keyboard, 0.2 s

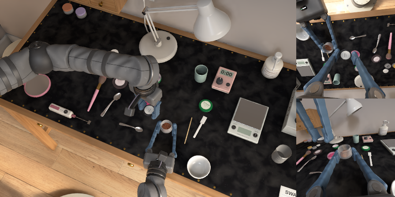R -6 1042 424, 21 15 97, 98 0 -21, 36. L -65 978 466, 1 100 0, -77 1 63, 41. Camera 1140, -6 89 46, 100 7 0

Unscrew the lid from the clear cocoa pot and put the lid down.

R> x9 L> a26 f18 w19 e20 x9
